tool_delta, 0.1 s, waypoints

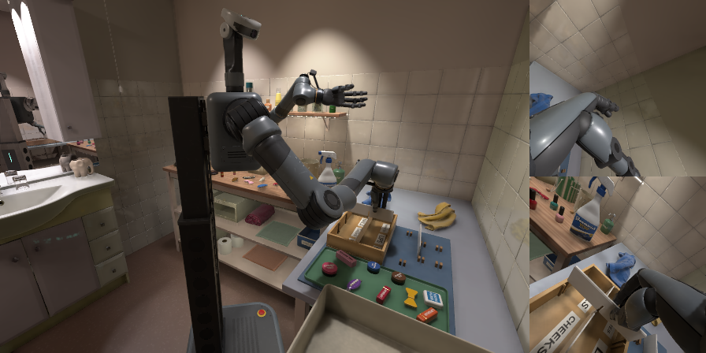R 448 434 884, 5 100 6, 44 -7 90, 0, tips 17 40 123, 24 55 125, 6 53 124, -13 50 121. L 366 -16 1001, 70 -14 -70, -71 -30 -64, 96, tips 17 13 122, 29 -106 123, 6 -107 125, -18 -107 121. Base. Camera 552, 0 32 95, 100 1 0

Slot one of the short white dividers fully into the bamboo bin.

R500500503500501501500t505534482i498476488m500492496r501493497 L500500500 B500500500
